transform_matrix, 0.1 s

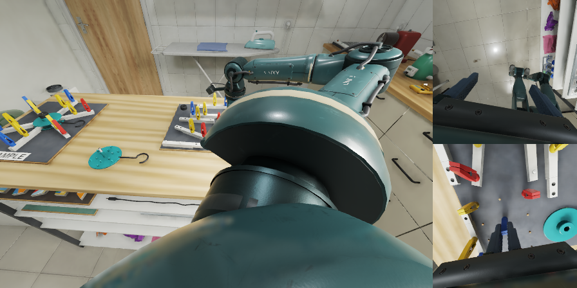R 227 -557 62, 1 0 -100, 37 -93 1, 11. L 292 319 165, 0 0 -100, 0 -100 0, 110. Base. Head -65 45. Camera 64 -74 456, 30 -64 -70, -90 -43 0
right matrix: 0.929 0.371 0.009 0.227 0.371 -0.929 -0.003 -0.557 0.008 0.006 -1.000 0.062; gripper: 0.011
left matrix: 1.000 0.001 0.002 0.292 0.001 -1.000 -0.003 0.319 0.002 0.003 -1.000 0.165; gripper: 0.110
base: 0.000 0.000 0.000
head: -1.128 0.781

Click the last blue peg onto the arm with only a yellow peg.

right matrix: 0.929 0.371 0.009 0.227 0.371 -0.929 -0.003 -0.557 0.008 0.006 -1.000 0.072; gripper: 0.000
left matrix: 1.000 0.001 0.002 0.292 0.001 -1.000 -0.003 0.320 0.002 0.003 -1.000 0.165
